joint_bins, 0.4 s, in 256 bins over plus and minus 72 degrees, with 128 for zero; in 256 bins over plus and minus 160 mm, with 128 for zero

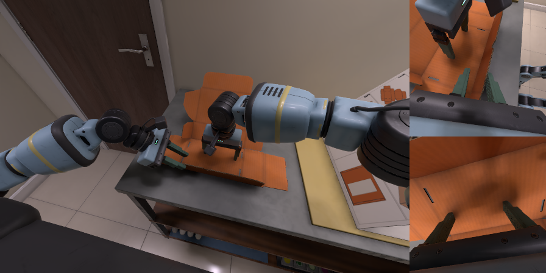R joints 122 1 -108 74 94 -73 74, 541 41 835, 8 0 -100, 3 100 0, 99. L joints 72 58 -50 121 89 -59 142, 453 149 882, 16 -70 -70, -99 -10 -13, 32. Torso joints 385. Base. Head 13 47. Camera 198 18 1287, 66 16 -73, 23 -97 0

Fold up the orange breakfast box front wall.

128 128 128 128 128 128 128 231 131 120 128 114 127 126 122 73 128 128 128 128 128 128
